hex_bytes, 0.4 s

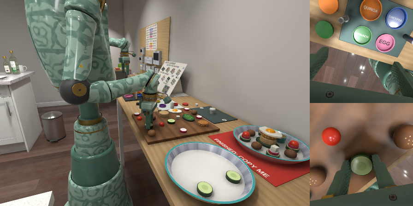R -18 325 656, -1 100 1, -22 0 -97, 37. L -230 166 1241, 0 100 0, 44 0 -90, 110. Base. Camera 357, 1 32 95, 100 -2 0

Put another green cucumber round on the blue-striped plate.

9659CD622800800800AD7800800800800800800000800800800
